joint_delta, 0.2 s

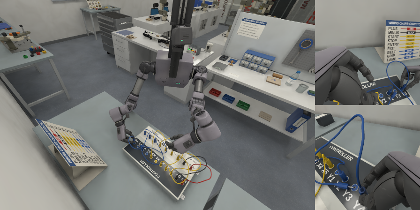R joints 21 18 111 45 -89 42, 560 -227 82, -4 69 -73, 98 -12 -17, 1, tips 15 35 124, 21 57 126, 5 45 63, -12 43 56, -28 40 51. L joints 76 -9 50 47 -104 9, 659 7 284, -48 -49 -73, -79 60 12, 11, tips 15 -28 125, 22 -65 126, 5 -44 74, -11 -40 66, -27 -38 59. Torso joints 338. Base. Camera 1086 -59 936, -73 -3 -68, -10 99 6

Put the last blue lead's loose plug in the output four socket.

R496499500498502498499t504519493i498480491m500500501r500500499l500500500 L499500501500499501499t499500500i500500500m500500500r500500500l500500500 B500500500
